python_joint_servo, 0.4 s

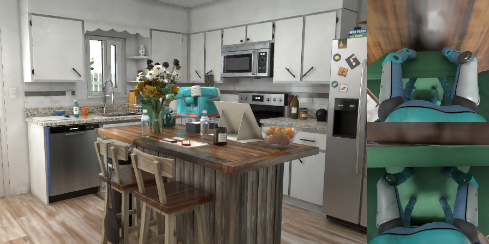R joints 102 30 -107 88 -73 60 116, 462 -70 945, 0 0 -100, -70 72 0, 80, tips 0 -47 123, 47 0 123, 0 47 123, -47 0 123. L joints 92 34 -89 86 -82 75 111, 482 83 975, 0 -1 -100, 73 68 0, 76, tips 0 45 123, 38 0 123, 0 -45 123, -42 0 123. Torso joints 492. Base. Camera 2311 2412 1340, -65 -75 -12, -75 66 0
right.servo_j([1.777, 0.524, -1.860, 1.535, -1.269, 1.055, 2.029])
right.gripper.move(0.080)
right.move_thumb(0.000, -0.047, 0.123)
right.move_index(0.047, 0.000, 0.123)
right.move_middle(0.000, 0.047, 0.123)
right.move_ring(-0.047, 0.000, 0.123)
left.servo_j([1.612, 0.598, -1.556, 1.493, -1.433, 1.307, 1.933])
left.gripper.move(0.076)
left.move_thumb(0.000, 0.045, 0.123)
left.move_index(0.038, 0.000, 0.123)
left.move_middle(0.000, -0.045, 0.123)
left.move_ring(-0.042, 0.000, 0.123)
torso.move(0.492)
base.move(0.000, 0.000, 0.000)

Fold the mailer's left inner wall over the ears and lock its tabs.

right.servo_j([1.774, 0.515, -1.870, 1.533, -1.278, 1.050, 2.039])
right.gripper.move(0.083)
right.move_index(0.049, 0.000, 0.123)
right.move_middle(0.000, 0.049, 0.124)
right.move_ring(-0.046, 0.000, 0.124)
left.servo_j([1.602, 0.606, -1.562, 1.495, -1.440, 1.300, 1.926])
left.gripper.move(0.077)
left.move_index(0.031, 0.000, 0.123)
left.move_middle(0.000, -0.046, 0.123)
left.move_ring(-0.043, 0.000, 0.123)
